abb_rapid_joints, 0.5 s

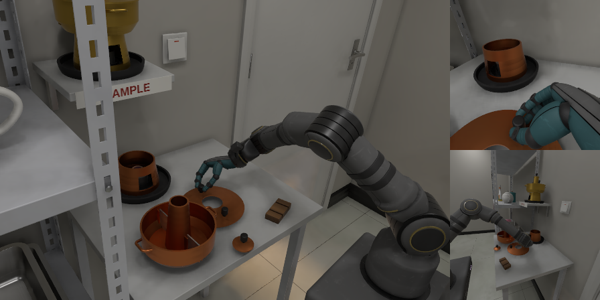R joints -39 46 -52 101 103 60 -45, 565 129 833, -10 71 -70, 99 -1 -16, 15, tips 13 25 104, 18 52 105, 3 54 106. Torso joints 441. Base. Camera -37 712 1427, 58 -65 -49, -71 -70 7
MoveAbsJ [-39.0,46.3,-52.0,100.9,102.7,60.3,-44.7], vmax, fine, tool0;
g_MoveTo 15.0;
Set_thumb [12.8,25.4,104.2];
Set_index [17.9,52.4,105.5];
Set_middle [3.3,53.7,105.7];
Set_torso [441.3];
Set_base [0.0,0.0,0.0];

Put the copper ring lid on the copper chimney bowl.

MoveAbsJ [-39.3,44.3,-53.4,100.1,99.7,60.8,-42.1], vmax, fine, tool0;
g_MoveTo 0.0;
Set_thumb [15.9,54.9,91.0];
Set_index [16.7,33.5,97.3];
Set_middle [3.8,42.1,100.8];
Set_base [-0.2,-0.2,0.0];
